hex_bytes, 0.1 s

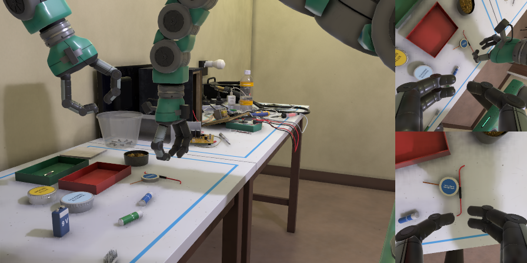R -60 258 869, 0 100 1, 50 -1 87, 20, tips 0 -19 129, 12 18 131, -12 18 131. L -190 119 762, 45 88 15, 83 -47 29, 17, tips 0 18 130, 12 -16 130, -12 -17 131. Camera 312, 0 22 98, 100 -1 0

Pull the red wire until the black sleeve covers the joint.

7FB805805800800800D7A800800800800800800800800800800800800800800800DCC800800800800800800800800800
